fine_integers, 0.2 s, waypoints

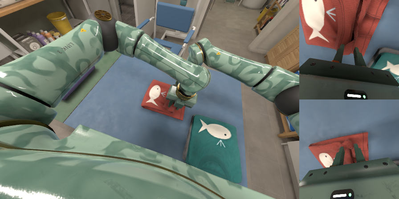R 532 -28 859, 0 10 -100, -3 -99 -10, 30. L 396 -22 860, 1 10 -99, -3 -99 -10, 30. Base. Camera 153 21 1299, 47 16 -87, 32 -95 0
53171,-2759,85862,-30435,407,37,3042,39619,-2173,85974,-30368,489,-148,3026,0,0,0

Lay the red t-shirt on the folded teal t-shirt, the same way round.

53001,-704,85862,-30991,415,40,2136,39922,42,85974,-30915,496,-170,2125,-2,-19,-4
